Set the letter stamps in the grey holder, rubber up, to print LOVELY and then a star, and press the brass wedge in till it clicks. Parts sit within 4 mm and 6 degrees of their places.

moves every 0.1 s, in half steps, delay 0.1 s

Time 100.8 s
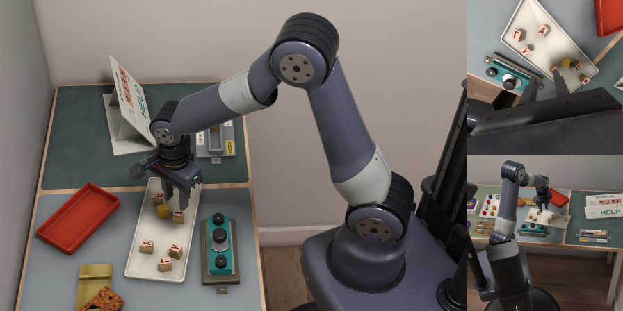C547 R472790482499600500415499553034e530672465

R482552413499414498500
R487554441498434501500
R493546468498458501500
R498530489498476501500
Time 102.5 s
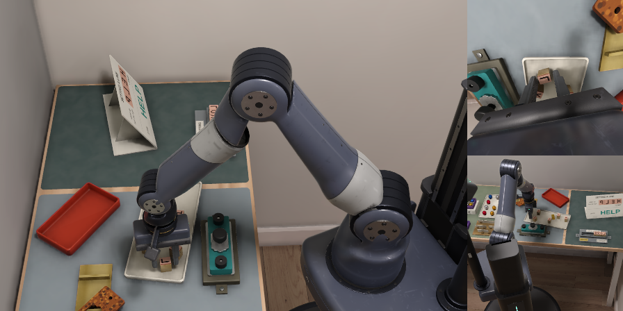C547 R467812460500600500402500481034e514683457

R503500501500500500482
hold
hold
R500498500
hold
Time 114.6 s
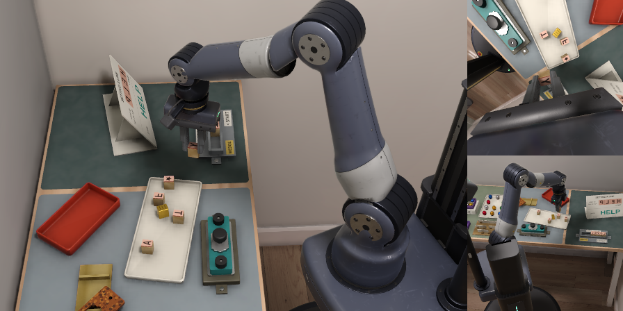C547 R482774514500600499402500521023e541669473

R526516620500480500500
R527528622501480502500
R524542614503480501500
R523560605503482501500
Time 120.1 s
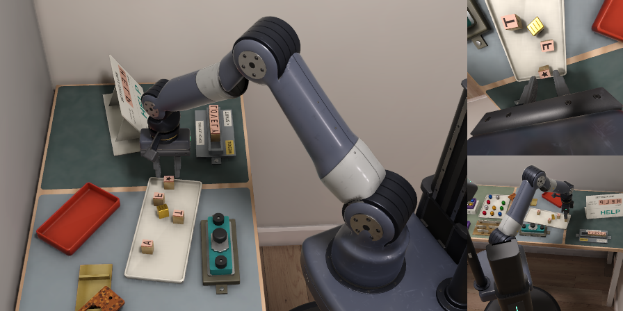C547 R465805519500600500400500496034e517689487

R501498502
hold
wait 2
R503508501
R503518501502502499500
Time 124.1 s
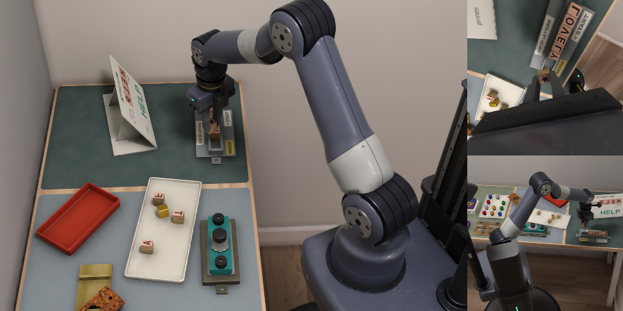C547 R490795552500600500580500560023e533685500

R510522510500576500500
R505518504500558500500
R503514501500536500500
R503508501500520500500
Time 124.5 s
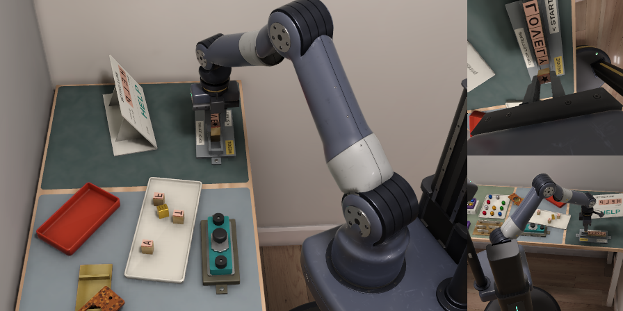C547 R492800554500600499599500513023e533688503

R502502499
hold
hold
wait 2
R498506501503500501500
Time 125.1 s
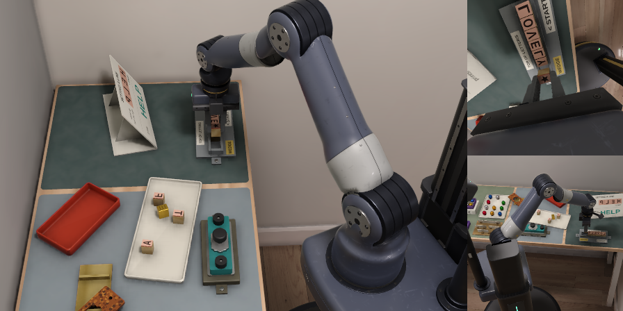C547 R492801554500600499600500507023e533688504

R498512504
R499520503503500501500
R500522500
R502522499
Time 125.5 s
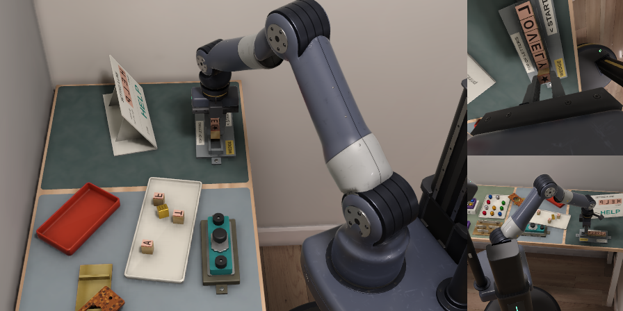C547 R492804555500600501600500507023e532689505

R502518499
R500516500
R500516500
R500514500
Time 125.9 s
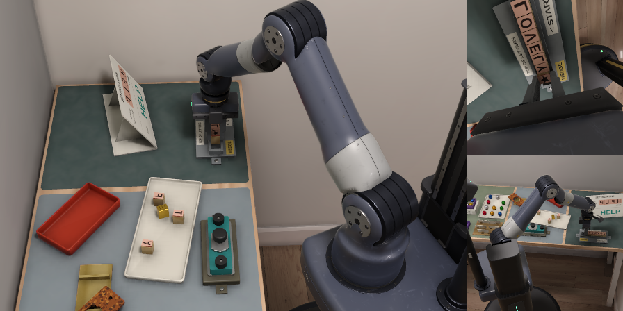C547 R492809555500600501600500507023e530692506

R502510499
hold
hold
R500500500500502500511
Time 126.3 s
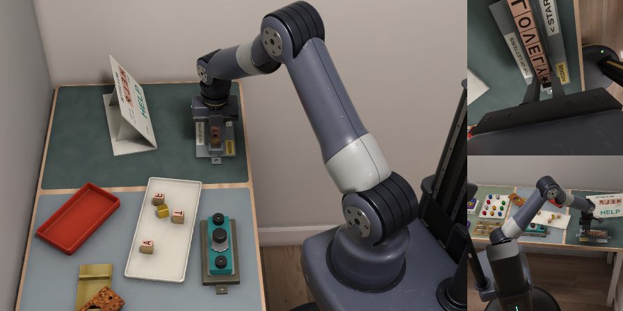C547 R492811555500600501600500507023e530693507

hold
hold
hold
R501494497
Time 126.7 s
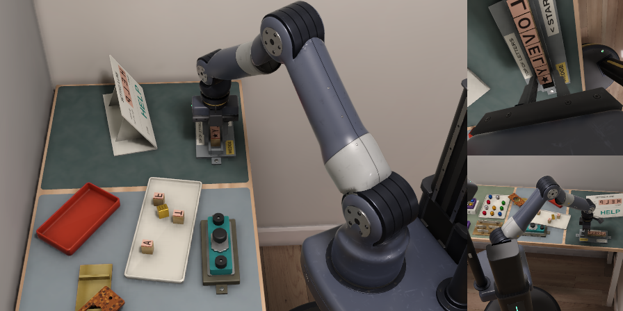C547 R492811555500600501600500506034e530693507

R501480497
R498464494500498500500
R487448470500496500500
R472442441500494500500
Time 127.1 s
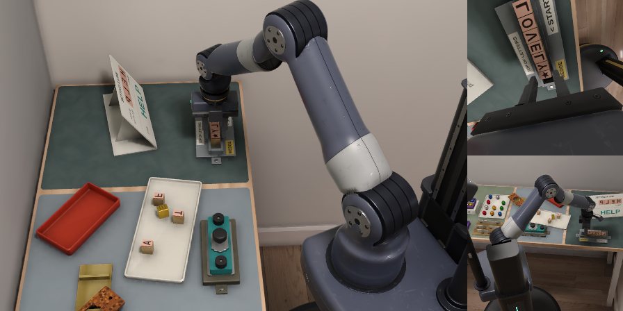C547 R491805554500600501600500507034e531691505

R457450411500490500500
R448466391500486500500
R444480381499482498500
R443490379499480498500
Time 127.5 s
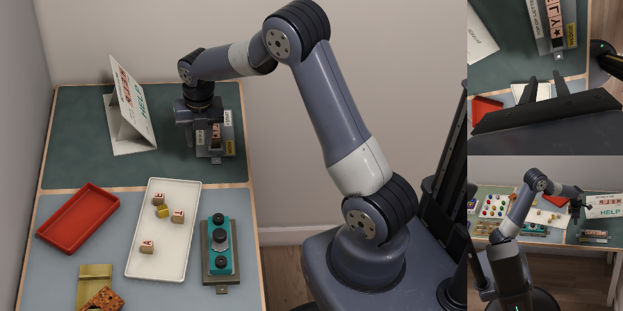C547 R481796534500600501599500516034e530682493

R443502379498478501500
R445512383498480501500
R450526394497482499500
R457538411497484499500
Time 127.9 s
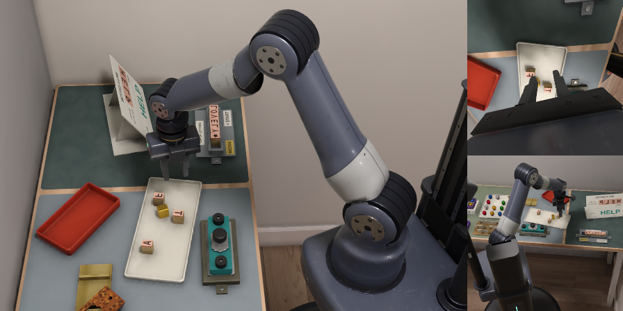C547 R469797508500600501595500531034e524680480

R472540441498490501500
R488534472498494501500
R496520491
hold
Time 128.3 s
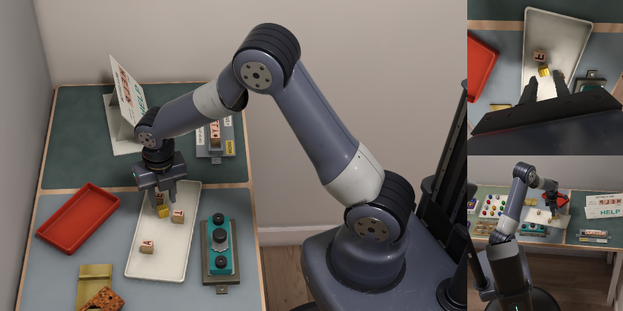C547 R464805497500600500593500538034e517684476

hold
hold
R498508501
R498516501
R500522500
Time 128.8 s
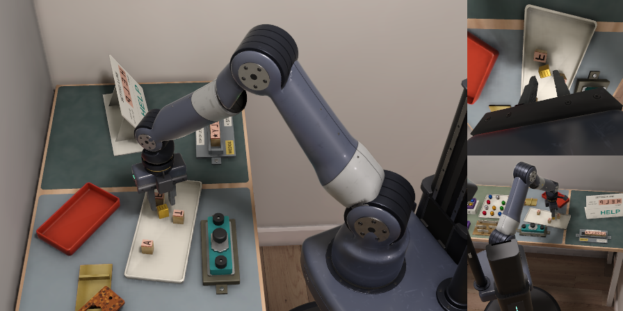C547 R463807497500600500593500538034e516685476

R501522502
R501516502
R500508500
R502504499
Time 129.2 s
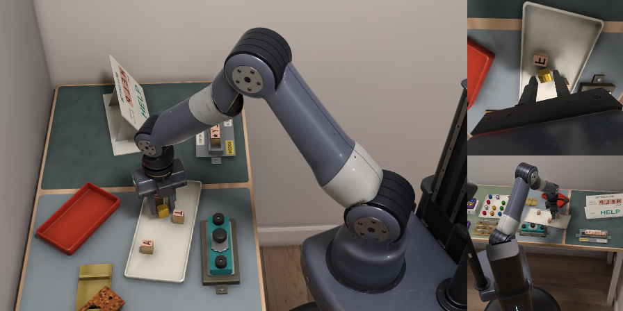C547 R463811497500600500593500538034e513687477

hold
hold
R502500499501500502479
hold
hold
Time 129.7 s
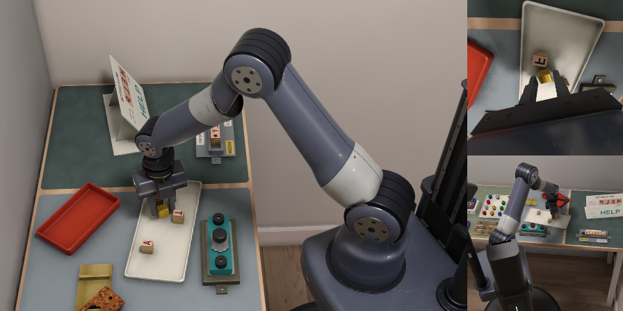C547 R463812497500600500593500538029e513688477

hold
R500496500
R500484500
R501468502
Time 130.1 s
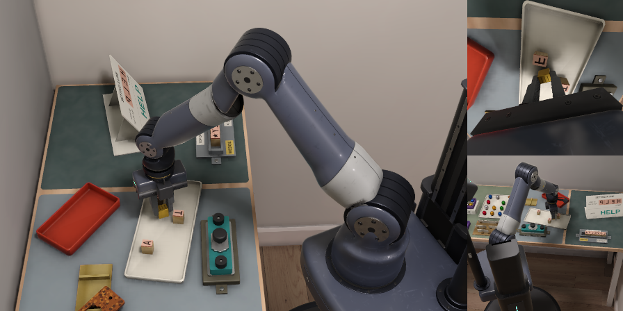C547 R463811497499600500593501538023e513687477

R505450504
R509436513500502500500
R524436539499504498500
R540442570499508498500
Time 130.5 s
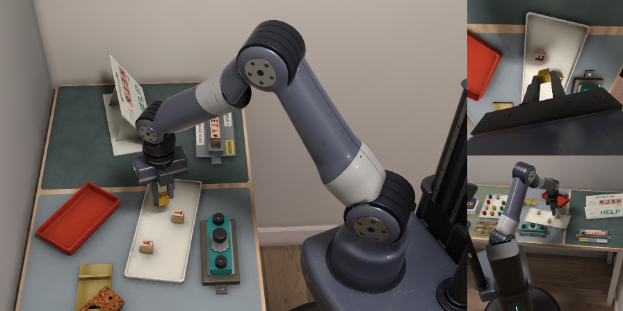C547 R464800499499600500593501537023e519682475

R549456590500514500500
R555470598500516500500
R558484603502518499500
R559492605502520499500
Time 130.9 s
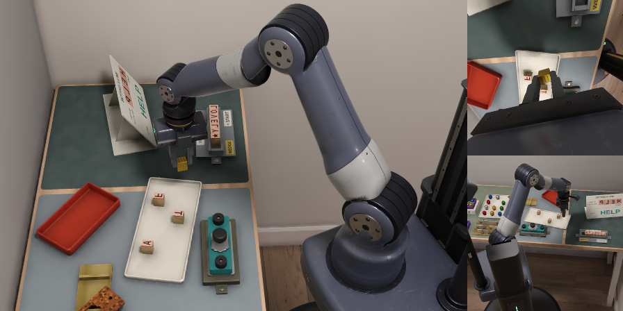C547 R475791519499600499596501527023e528678482

R557504602502518499500
R557512602500518500500
R548526586500516500500
R540536570502514499500
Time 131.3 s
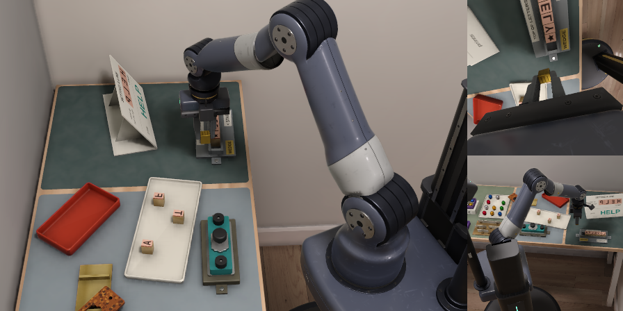C547 R488793542500600499599500513023e533681493

R524536542502510499500
R511530519
R502516503
R501504497
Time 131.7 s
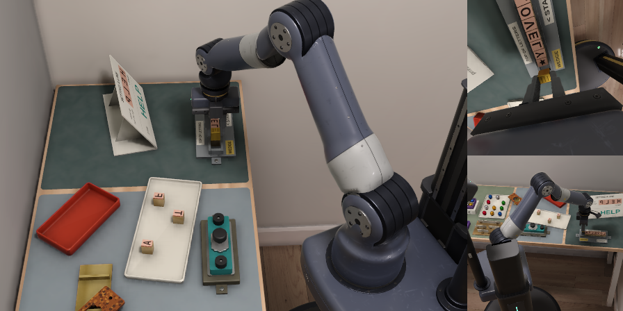C547 R492801550500600500600500508023e533686501

hold
hold
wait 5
R500504500501502502500
R500512500
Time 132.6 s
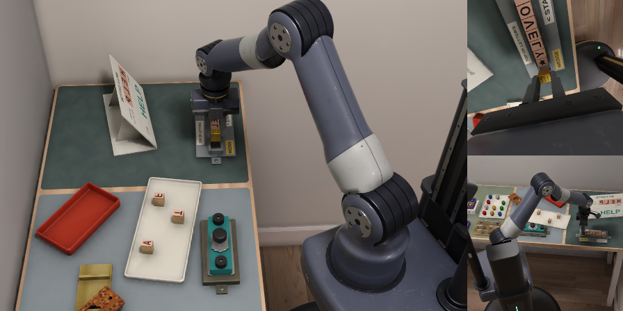C547 R492801550500600500600500508023e533686501

R502518499
R500522500502500499500
R500520500
R502518499
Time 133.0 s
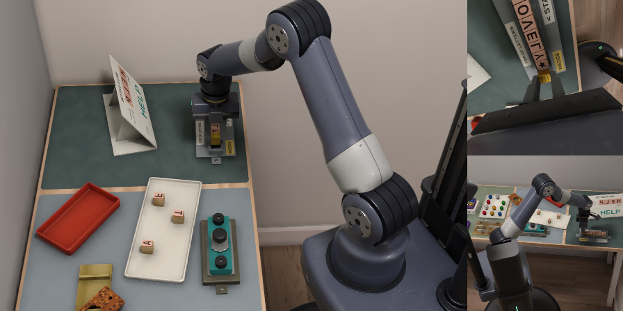C547 R492805550500600500600500507023e531688503

R502516499
R501516497
R501512497
R501506497
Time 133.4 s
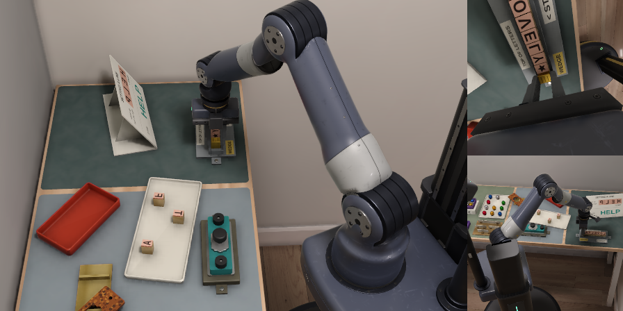C547 R492809550500600501600500507023e530690504

hold
hold
R501500497500500500510
R501500497500500500506
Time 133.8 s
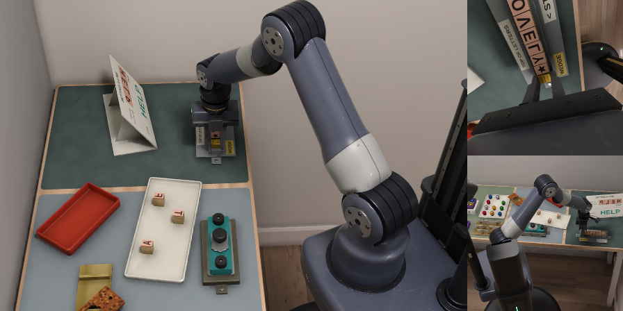C547 R492810550500600501600500507023e530691504

hold
hold
R500498500
R500490500
R502484499
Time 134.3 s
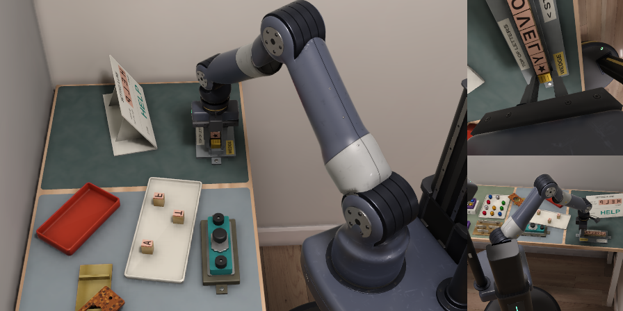C547 R492810550500600501600500507029e530691504

R502482499
R501484497
hold
hold
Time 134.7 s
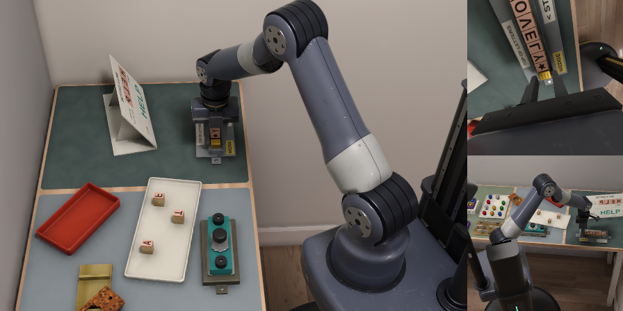C547 R492807550500600501600500507029e531689503

hold
R502498499500500500479
hold
hold
hold
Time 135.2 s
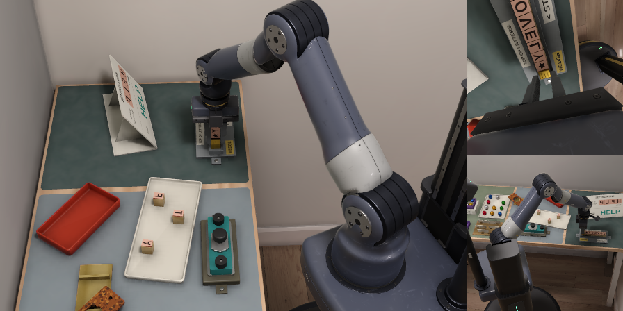C547 R492807550500600501600500507019e531689503

hold
hold
R500502500
R500510500
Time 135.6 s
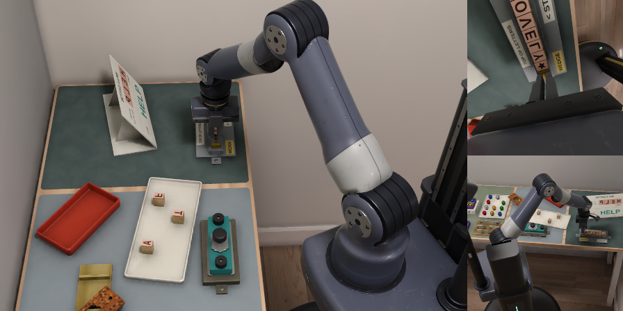C547 R492807550500600501600500507006e531689503

R502516499
R502516499
R502522499498500501500
R502528499
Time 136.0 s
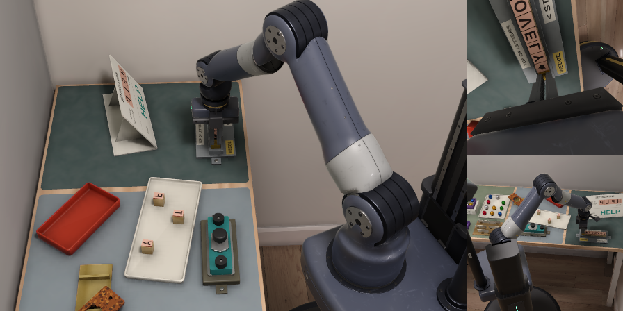C547 R492808550500600501600500507006e530690504

R502530499
hold
R502524499
R502516499
R502504499
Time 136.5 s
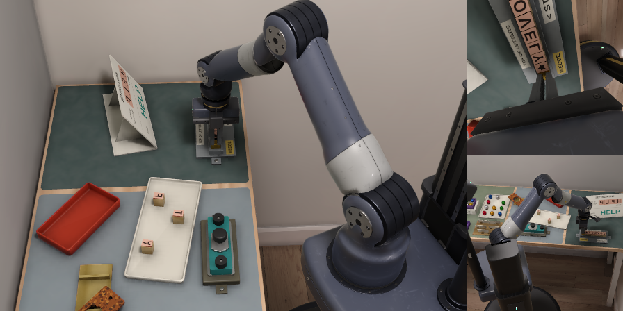C547 R492808550499600500600501507006e530690504

R502492499
R502486499
hold
hold
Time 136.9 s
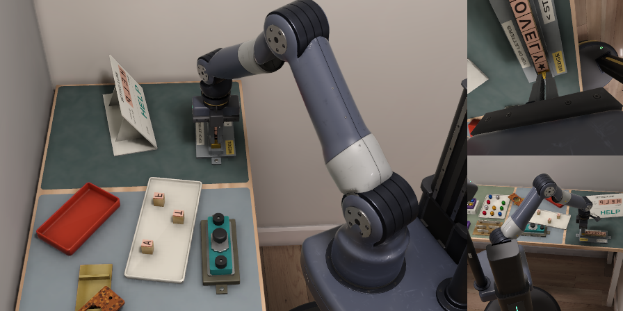C547 R492806550500600500600500507006e531689503

hold
R499486498500500500540
R499470498500500500540
R500450500501500502540
R502436499500500500533
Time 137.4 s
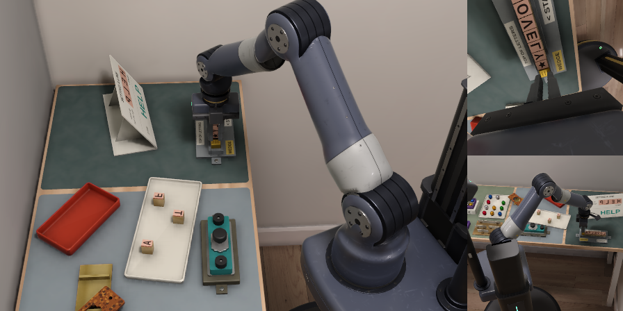C547 R492803550500600500600500507017e532687502

R502432499
R501436497
R501452497
R500468500
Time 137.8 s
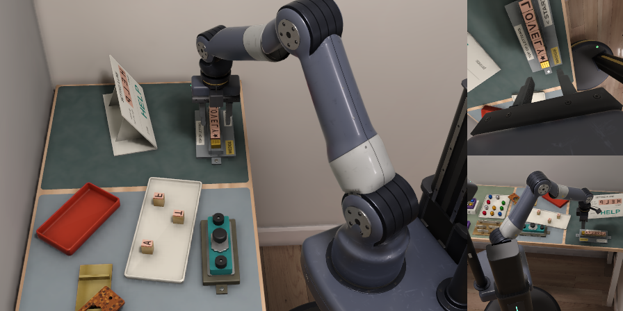C547 R492789550499600500600501507050e536681497

R500484500
hold
hold
hold
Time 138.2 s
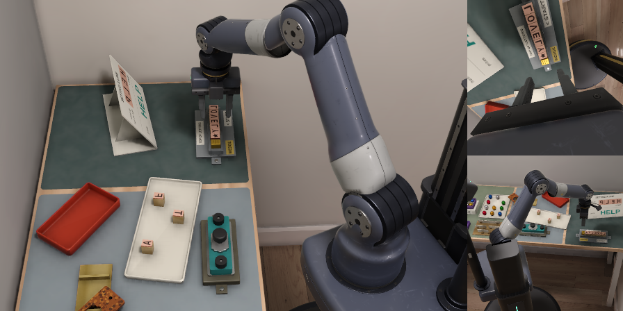C547 R492785550500600500600500507050e537680496

hold
hold
hold
hold
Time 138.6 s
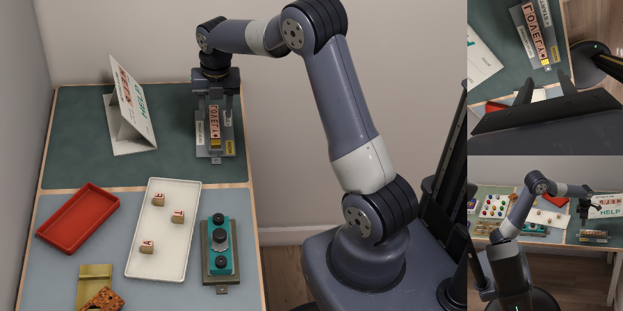C547 R492785550500600500600500507050e537680496

hold
hold
hold
hold
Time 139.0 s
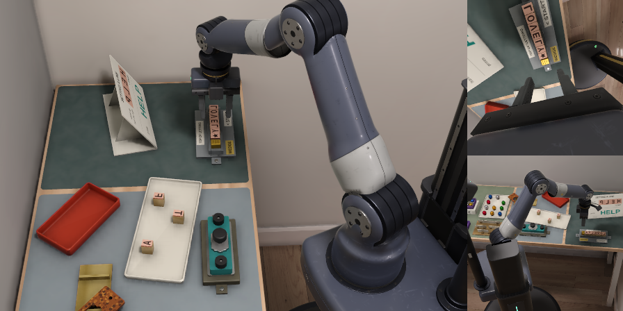C547 R492785550500600500600500507050e537680496

done
